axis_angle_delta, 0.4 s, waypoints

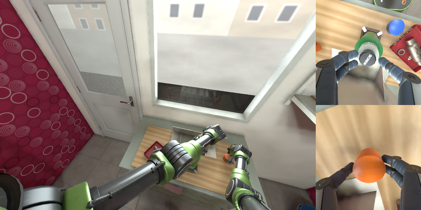R 576 -542 78, 0 0 -100, -93 36 0, 52, tips 0 -35 145, 12 34 146, -12 35 147. L 517 -235 257, 0 -5 -100, 4 100 -5, 42, tips 0 30 145, 12 -29 147, -12 -29 146. Base. Camera 119 2 1022, 75 6 -66, 8 -100 0

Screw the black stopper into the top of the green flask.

right position: 0.0 0.0 0.0; gripper: 3.7; thumb: 0.0 1.3 -0.3; index: 0.0 -1.0 -0.1; middle: 0.0 -1.2 -0.2
left position: 0.0 0.0 0.0; rotation: 0.08 0.08 -0.99 0.5; gripper: 2.7; thumb: 0.0 -0.7 0.0; index: 0.0 0.8 0.0; middle: 0.0 0.9 0.0
base: 0.0 0.0 0.0
